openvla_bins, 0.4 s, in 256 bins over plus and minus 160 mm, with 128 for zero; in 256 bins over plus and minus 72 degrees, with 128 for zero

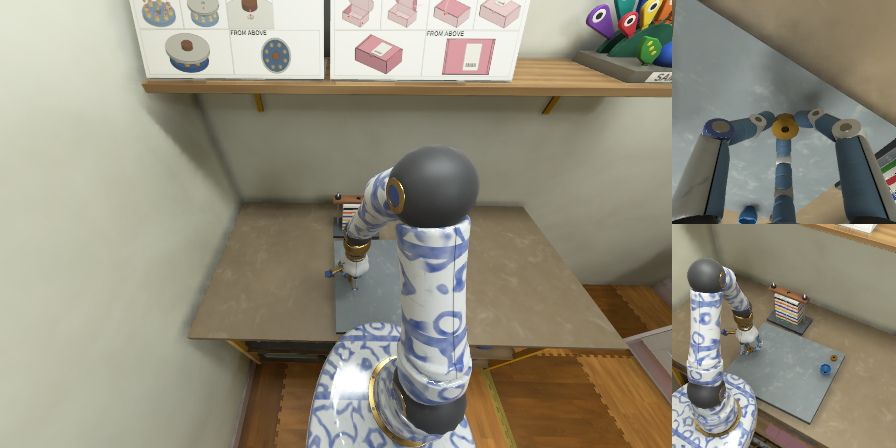R 57 185 764, 0 65 76, -2 -76 65, 24, tips 0 -20 146, 18 11 146, -16 9 146. Base. Camera 776, 0 -66 -75

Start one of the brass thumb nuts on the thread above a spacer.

133 107 127 127 115 113 16 128 128 128 128 128 128 128 128 128 128 128 128
